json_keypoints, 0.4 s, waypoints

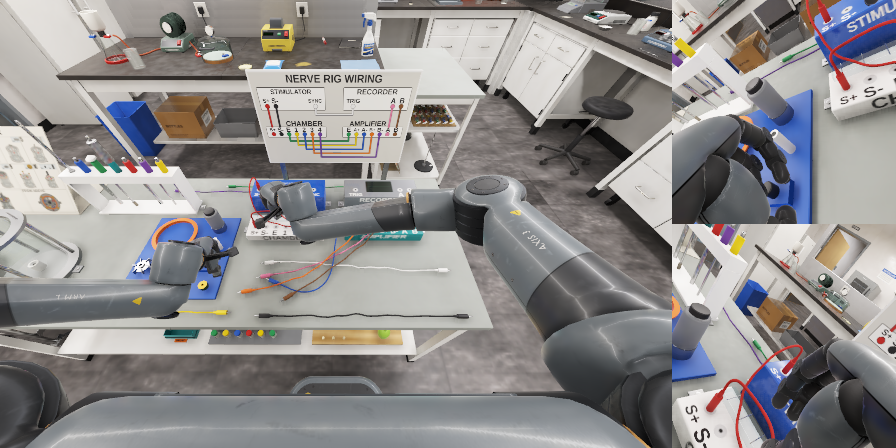R 588 188 140, 19 18 -96, 81 53 26, 27, tips 17 25 123, 26 69 124, 6 69 125, -13 40 67. L 433 327 89, -1 0 -100, -88 -48 1, 9, tips 17 -28 108, 25 -64 109, 6 -44 75, -13 -40 66. Base. Head 0 52. Camera 126 0 662, 62 0 -79, 0 -100 0
{"right": {"points": [565.4, 166.0, 255.9, 569.0, 175.2, 134.0, 607.3, 200.5, 146.3], "thumb": [17.2, 24.9, 123.4], "index": [25.5, 69.0, 124.5], "middle": [5.6, 68.7, 124.6], "ring": [-13.1, 40.5, 66.6]}, "left": {"points": [434.8, 326.3, 209.3, 420.5, 319.7, 89.4, 445.9, 333.6, 89.1], "thumb": [17.4, -28.3, 107.9], "index": [25.5, -64.0, 109.2], "middle": [5.6, -43.6, 74.6], "ring": [-13.1, -40.1, 66.5]}, "base": [0.0, 0.0, 0.000], "head": [0.000, 0.907]}

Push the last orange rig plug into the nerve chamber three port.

{"right": {"points": [460.1, 65.4, 287.7, 461.9, 119.3, 177.8, 506.4, 127.3, 192.9], "thumb": [17.2, 25.0, 123.4], "index": [25.4, 68.6, 124.0], "middle": [5.6, 68.1, 124.3], "ring": [-13.1, 40.4, 66.3]}, "left": {"points": [414.7, 271.4, 172.1, 400.4, 264.4, 52.3, 425.6, 278.8, 52.0], "thumb": [17.6, -27.7, 108.0], "index": [25.7, -64.0, 109.1], "middle": [5.6, -44.3, 75.0], "ring": [-13.3, -39.9, 66.1]}}
